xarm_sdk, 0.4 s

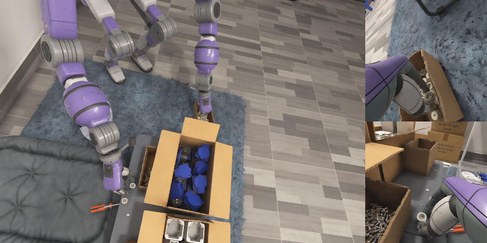R 677 -366 255, 35 27 -90, 66 -75 4, 8, tips 15 30 124, 15 63 126, 7 43 74, -10 40 66. L 531 163 71, -12 24 -96, -90 38 21, 9, tips 15 -29 124, 16 -62 126, 6 -44 68, -10 -42 61. Camera 795 -353 970, -27 38 -89, 61 78 15
right.set_servo_cartesian([677.2, -366.2, 254.6, 177.6, -26.1, 42.4])
right.set_gripper_position(69)
right.move_thumb(14.8, 30.2, 124.3)
right.move_index(15.4, 62.7, 125.6)
right.move_middle(6.5, 43.3, 74.2)
right.move_ring(-10.0, 40.2, 65.8)
left.set_servo_cartesian([531.3, 162.9, 71.0, 167.6, 10.0, -115.0])
left.set_gripper_position(81)
left.move_thumb(14.9, -28.8, 124.4)
left.move_index(15.5, -61.9, 126.1)
left.move_middle(6.2, -43.8, 68.5)
left.move_ring(-10.2, -41.6, 61.1)

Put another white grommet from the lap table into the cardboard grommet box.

right.set_servo_cartesian([677.2, -366.3, 254.6, 177.5, -26.1, 42.3])
right.set_gripper_position(0)
right.move_thumb(15.0, 34.4, 123.1)
right.move_index(16.2, 57.8, 123.9)
right.move_middle(6.6, 43.4, 69.1)
right.move_ring(-10.0, 40.7, 61.5)
left.set_servo_cartesian([531.1, 163.8, 71.2, 167.7, 10.1, -114.9])
left.set_gripper_position(188)
left.move_thumb(14.9, -22.3, 124.4)
left.move_index(14.7, -72.1, 125.1)
left.move_middle(6.2, -43.9, 70.0)
left.move_ring(-10.2, -40.6, 64.7)
